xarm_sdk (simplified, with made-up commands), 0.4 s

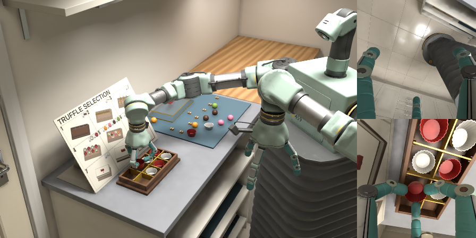R 606 -299 904, 0 0 -100, -38 92 0, 33, tips 0 -26 132, 21 10 133, -21 11 132. L 409 193 1158, 0 0 -100, 0 -100 0, 142, tips 0 82 147, 71 -41 147, -71 -41 147. Base. Camera 946 860 1786, -34 -79 -50, -92 40 0
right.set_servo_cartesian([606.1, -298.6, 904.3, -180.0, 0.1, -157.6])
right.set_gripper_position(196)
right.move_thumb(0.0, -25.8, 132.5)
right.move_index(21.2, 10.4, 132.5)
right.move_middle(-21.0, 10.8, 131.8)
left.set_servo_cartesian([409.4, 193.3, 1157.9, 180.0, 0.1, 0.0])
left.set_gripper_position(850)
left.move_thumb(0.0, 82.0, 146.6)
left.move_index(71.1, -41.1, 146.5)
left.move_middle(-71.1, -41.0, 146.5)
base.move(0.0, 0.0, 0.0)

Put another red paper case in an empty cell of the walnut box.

right.set_servo_cartesian([606.6, -298.8, 886.5, -179.9, 0.2, -157.7])
right.set_gripper_position(109)
right.move_thumb(0.0, -23.4, 131.3)
right.move_index(18.8, 7.9, 131.2)
right.move_middle(-17.4, 8.6, 129.9)
left.set_servo_cartesian([409.3, 193.4, 1158.0, 180.0, 0.2, 0.0])
base.move(0.1, 0.1, 0.0)
